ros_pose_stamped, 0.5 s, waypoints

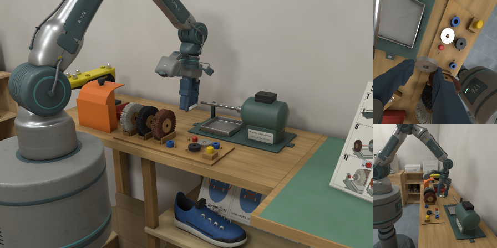R 513 -72 110, -22 -2 -98, -96 -20 22, 45. Base. Camera -480 -954 569, 70 62 -37, 65 -76 -3
pose: {position: {x: 0.5133, y: -0.0725, z: 0.1097}, orientation: {x: 0.770, y: -0.629, z: -0.081, w: 0.076}}
gripper: {position: 0.0451}
base: {forward: 0.0000, left: 0.0000, turn_left: 0.000}

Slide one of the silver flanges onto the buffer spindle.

pose: {position: {x: 0.5726, y: -0.0350, z: 0.1150}, orientation: {x: 0.720, y: -0.616, z: 0.134, w: 0.290}}
gripper: {position: 0.0355}
base: {forward: 0.0001, left: 0.0000, turn_left: 0.000}
